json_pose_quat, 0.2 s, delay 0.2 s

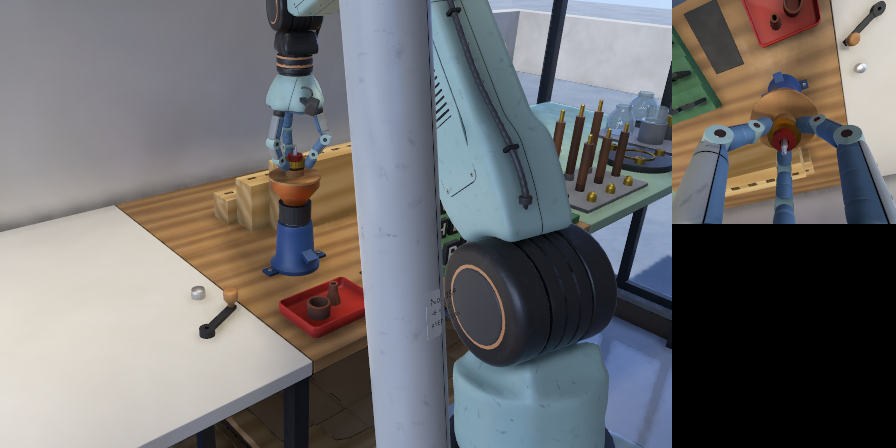R 515 -131 207, 0 0 -100, 75 66 0, 32, tips 0 -23 147, 21 12 146, -20 12 146. Base. Camera -306 468 552, 69 -59 -42, -64 -77 3
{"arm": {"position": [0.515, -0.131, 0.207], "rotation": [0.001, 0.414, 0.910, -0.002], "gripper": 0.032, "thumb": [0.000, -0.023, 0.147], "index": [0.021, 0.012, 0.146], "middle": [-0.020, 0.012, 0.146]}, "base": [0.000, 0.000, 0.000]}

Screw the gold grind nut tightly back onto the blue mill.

{"arm": {"position": [0.516, -0.130, 0.207], "rotation": [0.004, 0.791, 0.611, -0.003], "gripper": 0.017, "thumb": [0.000, -0.011, 0.142], "index": [0.008, 0.005, 0.139], "middle": [-0.007, 0.004, 0.140]}}
